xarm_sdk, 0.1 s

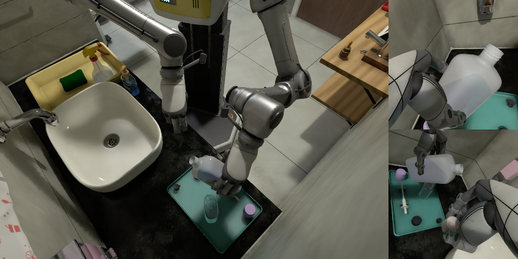R 496 146 253, 0 0 -100, 94 34 0, 20, tips 16 34 133, 26 70 135, 7 70 135, -11 47 60. L 606 307 205, 4 -31 -95, -99 -13 0, 51, tips 13 -16 134, 25 -83 135, 7 -84 136, -11 -84 132. Base. Camera 844 350 856, -47 -22 -85, -36 93 -4
right.set_servo_cartesian([496.0, 145.7, 252.7, -179.9, 0.1, 110.2])
right.set_gripper_position(165)
right.move_thumb(15.8, 33.7, 133.3)
right.move_index(25.9, 69.9, 134.9)
right.move_middle(7.3, 70.0, 134.9)
right.move_ring(-10.6, 46.7, 60.4)
left.set_servo_cartesian([605.8, 306.6, 204.9, -179.9, -18.4, -82.4])
left.set_gripper_position(418)
left.move_thumb(13.0, -16.5, 133.8)
left.move_index(25.2, -83.3, 135.5)
left.move_middle(7.0, -84.1, 135.7)
left.move_ring(-10.7, -84.2, 131.7)
base.move(0.0, 0.0, 0.0)

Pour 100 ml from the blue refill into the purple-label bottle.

right.set_servo_cartesian([486.9, 149.0, 198.1, -180.0, 0.1, 107.7])
right.set_gripper_position(43)
right.move_thumb(17.9, 69.7, 116.3)
right.move_index(22.4, 48.9, 126.9)
right.move_middle(5.4, 50.9, 125.8)
right.move_ring(-10.6, 46.1, 60.5)
left.set_servo_cartesian([620.1, 342.6, 190.0, -180.0, -8.6, -81.7])
left.set_gripper_position(293)
left.move_thumb(15.0, -55.4, 121.8)
left.move_index(23.4, -60.8, 130.5)
left.move_middle(6.0, -72.9, 133.1)
left.move_ring(-10.4, -79.1, 131.2)
base.move(-0.1, 0.0, 0.0)
